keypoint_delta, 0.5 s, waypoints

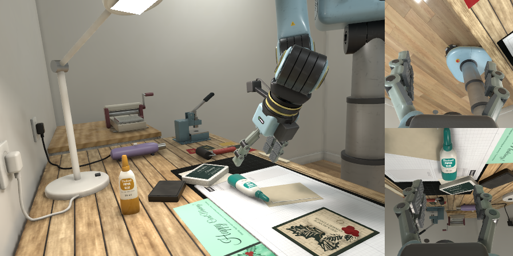R 126 188 576, -24 82 53, -91 0 -42, 75. L 593 77 287, 0 100 0, -93 0 36, 104. Camera 287, -1 19 98, 100 7 0

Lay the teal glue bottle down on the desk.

done
